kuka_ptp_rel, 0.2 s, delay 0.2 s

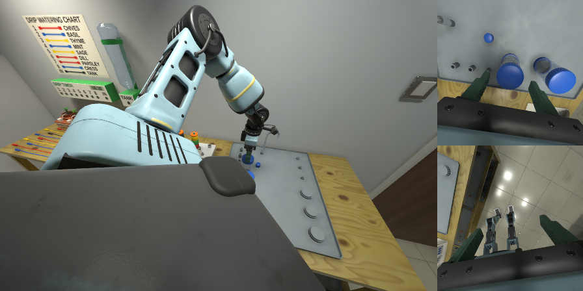R joints 105 39 -56 131 -71 116 -85, 325 -168 348, 0 0 -100, 0 -100 0, 110. L joints -23 138 -3 99 -46 40 145, 446 476 150, 0 0 -100, -65 -76 0, 76. Torso joints 461. Base. Head 66 39. Camera 114 78 608, 32 71 -63, 91 -41 0

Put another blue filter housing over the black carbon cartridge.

R: PTP_REL {A1 0.00, A2 -0.09, A3 -0.06, A4 -0.15, A5 -0.08, A6 0.03, A7 -0.07}
L: PTP_REL {A1 -3.83, A2 0.01, A3 0.66, A4 -0.99, A5 -0.13, A6 -2.63, A7 0.54}
